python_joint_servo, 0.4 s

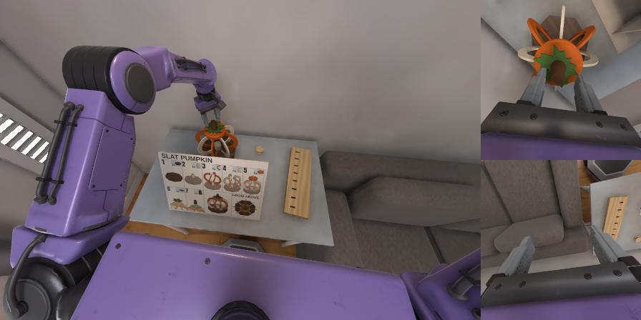R joints 156 -9 -79 101 57 -101 -50, 262 -559 521, 0 0 -100, 0 100 0, 94. L joints 124 -1 5 66 15 -67 66, 625 208 253, 0 0 -100, -66 75 0, 48. Torso joints 823. Base. Head 8 58. Camera 119 9 764, 52 7 -85, 14 -99 0
right.servo_j([2.716, -0.155, -1.374, 1.760, 0.992, -1.755, -0.867])
right.gripper.move(0.094)
left.servo_j([2.164, -0.026, 0.082, 1.158, 0.256, -1.177, 1.147])
left.gripper.move(0.048)
torso.move(0.823)
base.move(0.000, 0.000, 0.000)
head.move(0.138, 1.013)

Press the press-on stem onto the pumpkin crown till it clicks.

right.servo_j([2.716, -0.156, -1.373, 1.760, 0.992, -1.755, -0.867])
left.servo_j([2.472, 0.065, 0.058, 1.530, 0.192, -1.109, 1.091])
